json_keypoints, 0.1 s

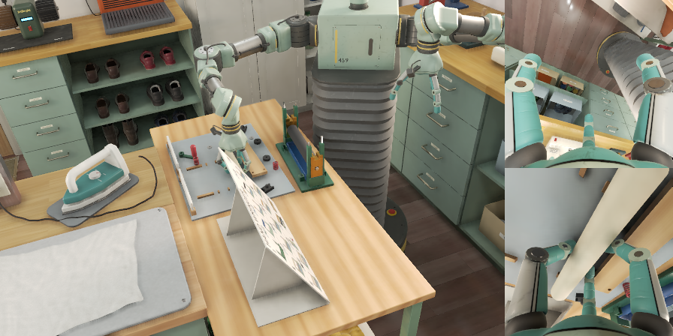R 517 -365 927, 0 0 -100, -52 85 0, 44, tips 0 -30 148, 25 16 147, -26 16 147. L 400 210 1154, 0 0 -100, 0 -100 0, 142, tips 0 82 147, 71 -41 147, -71 -41 147. Base. Camera 1751 65 1875, -77 -23 -59, -23 97 -9
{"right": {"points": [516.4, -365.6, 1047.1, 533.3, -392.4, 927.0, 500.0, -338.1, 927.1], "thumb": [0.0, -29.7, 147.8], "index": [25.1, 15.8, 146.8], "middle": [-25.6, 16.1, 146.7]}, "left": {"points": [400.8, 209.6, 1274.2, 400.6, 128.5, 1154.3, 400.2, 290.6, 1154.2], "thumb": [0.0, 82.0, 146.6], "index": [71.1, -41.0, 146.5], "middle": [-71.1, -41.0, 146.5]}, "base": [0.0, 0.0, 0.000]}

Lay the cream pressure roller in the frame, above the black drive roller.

{"right": {"points": [516.2, -363.5, 1076.4, 529.4, -384.1, 956.4, 504.0, -342.6, 956.3], "thumb": [0.0, -12.3, 141.3], "index": [18.3, 6.0, 143.7], "middle": [-18.6, 6.1, 143.3]}, "left": {"points": [400.6, 209.9, 1274.2, 400.6, 128.6, 1154.4, 400.2, 290.7, 1154.1]}, "base": [0.0, -0.2, 0.000]}
